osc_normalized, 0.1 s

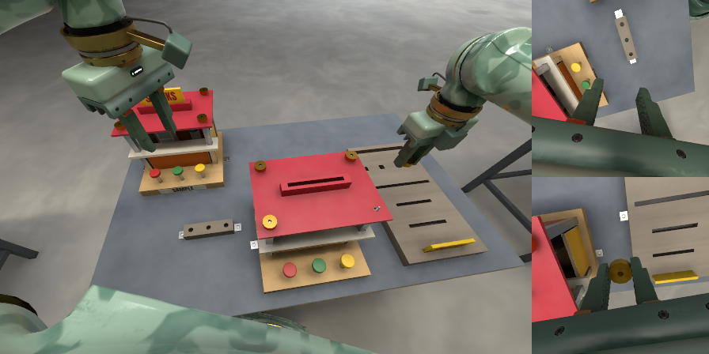R 509 -239 238, 1 0 -100, 41 -91 1, 26. L 367 239 356, 0 0 -100, -98 22 0, 42. Base. Camera 147 14 583, 59 12 -80, 19 -98 0

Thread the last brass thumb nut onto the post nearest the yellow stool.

[-0.103, 0.024, 0.032, -0.001, -0.002, 0.263, 0.71, 0.000, 0.000, 0.000, 0.000, 0.000, 0.000, 0.23, 0.000, 0.000, 0.000]
